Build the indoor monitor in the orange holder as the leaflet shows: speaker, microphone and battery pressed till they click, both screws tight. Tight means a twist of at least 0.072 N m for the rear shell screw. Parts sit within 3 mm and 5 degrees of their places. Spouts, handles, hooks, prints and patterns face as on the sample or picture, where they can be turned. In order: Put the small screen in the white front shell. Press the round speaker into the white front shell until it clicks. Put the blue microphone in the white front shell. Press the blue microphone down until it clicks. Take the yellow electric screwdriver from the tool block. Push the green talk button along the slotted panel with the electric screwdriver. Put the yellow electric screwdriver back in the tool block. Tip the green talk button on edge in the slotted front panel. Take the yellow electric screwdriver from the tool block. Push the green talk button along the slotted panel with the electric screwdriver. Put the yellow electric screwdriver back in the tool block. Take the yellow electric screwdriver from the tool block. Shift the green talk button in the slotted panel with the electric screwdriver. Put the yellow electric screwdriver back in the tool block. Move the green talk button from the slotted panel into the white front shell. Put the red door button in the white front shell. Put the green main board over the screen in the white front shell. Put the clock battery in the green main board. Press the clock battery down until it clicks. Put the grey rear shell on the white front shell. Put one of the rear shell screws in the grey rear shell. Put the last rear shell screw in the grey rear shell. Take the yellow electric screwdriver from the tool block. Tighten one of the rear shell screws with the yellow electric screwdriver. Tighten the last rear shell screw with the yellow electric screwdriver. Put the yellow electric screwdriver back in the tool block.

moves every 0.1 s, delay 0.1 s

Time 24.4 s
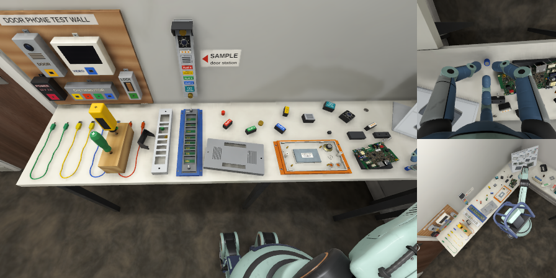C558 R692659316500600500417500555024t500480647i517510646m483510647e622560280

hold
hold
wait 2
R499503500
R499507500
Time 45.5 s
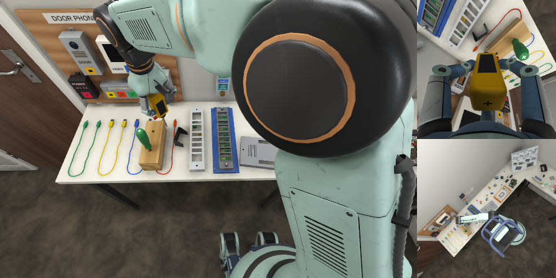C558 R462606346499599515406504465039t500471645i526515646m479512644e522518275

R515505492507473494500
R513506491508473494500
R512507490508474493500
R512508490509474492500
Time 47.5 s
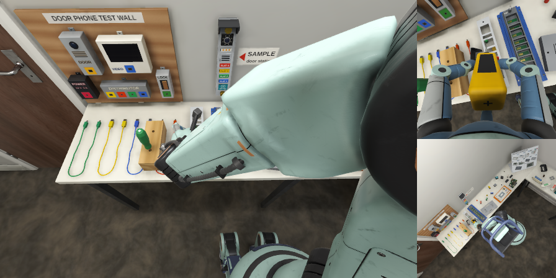C558 R485628328499573568570549449039t500471645i527515646m479513644e529510263

R501506503501499499500
hold
hold
hold
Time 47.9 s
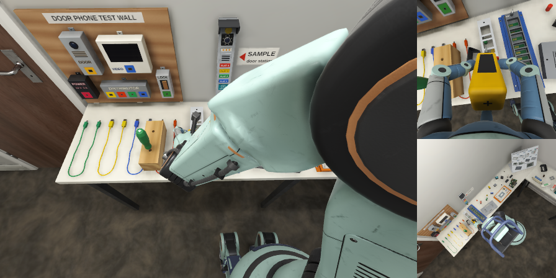C558 R486631330499571570574547452039t500471645i527515646m479512644e526512265

hold
R500502503t501530484i465474473m524485485
R499506505500501501500
R499508507
R499509507501501501500
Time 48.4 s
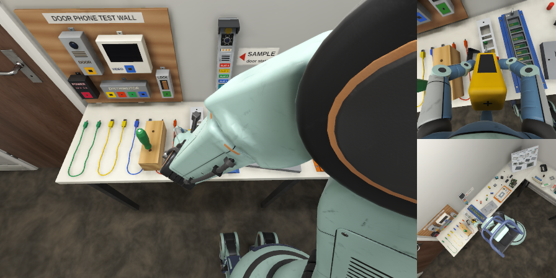C558 R486633331499571570573548452039t500471645i526515646m479512644e525512266

R500510507501501501500
R500510508501501501500m524485486
R500510508
R499509507500501501500
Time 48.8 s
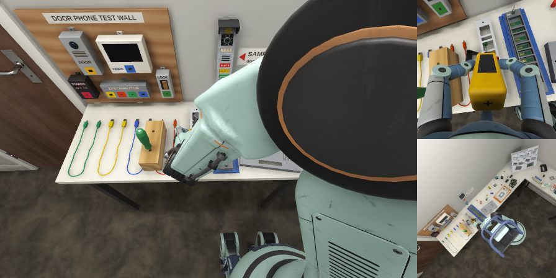C558 R486638335499571571572550451039t500471645i526515646m479513644e521516271

R499508506501501501500
R500506505
R501505504502500500500t501529485m523485487
R501505502504500500500
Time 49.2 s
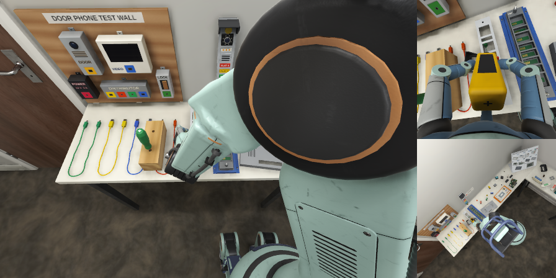C558 R486641338499569572571551451039t500471645i526515646m479512645e518519274

R501505500505500500500
R501505500505500500500
R501505500504500500500
R501505499504500500500
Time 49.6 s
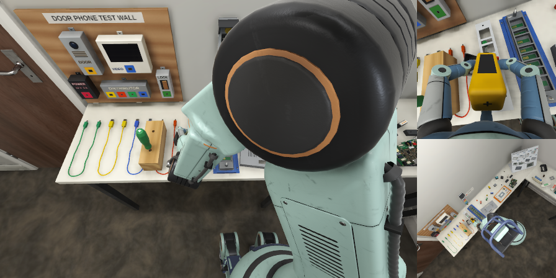C558 R486643338500564576571554455040t500471645i526515645m478512645e515522276

hold
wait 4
R500500500
hold
R500500500t501530484m522485487
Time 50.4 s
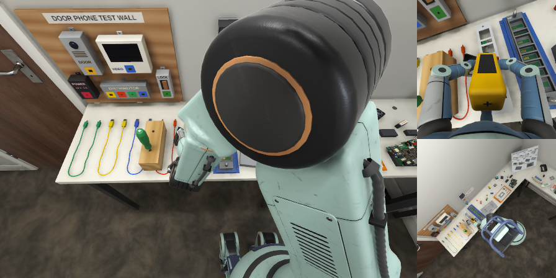C558 R486644338500563578571555456040t500471645i526515645m478512645e514523277

hold
hold
R499500499500499500500t501529485i466473473m522486488
R498501498501498500500
R499504498503499500500
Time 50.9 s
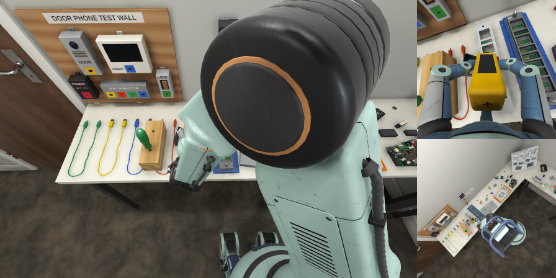C558 R486644338499563578571555457040t500471645i526515645m478512645e513523277

R499506498505500500500
R499508499506500500500
R500509499507500500500
R501509500507500500500
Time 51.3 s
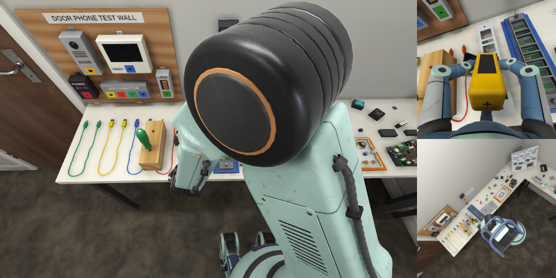C558 R486646337498558582572558461040t500471645i526515645m478512645e509526279

R501509500507500501500
R500508500506500501500
R500506500505500500500
R500503500503500500500
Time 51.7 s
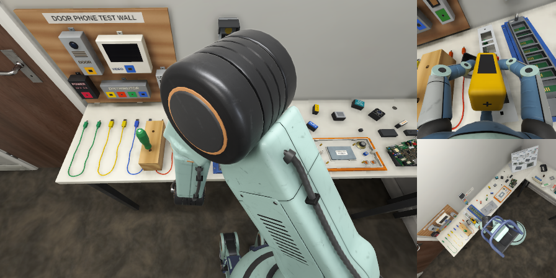C558 R486650337498548587571562467040t500471645i526515645m478512645e502535283

hold
hold
R501497496
R501495491t501529485i467472473m521487489
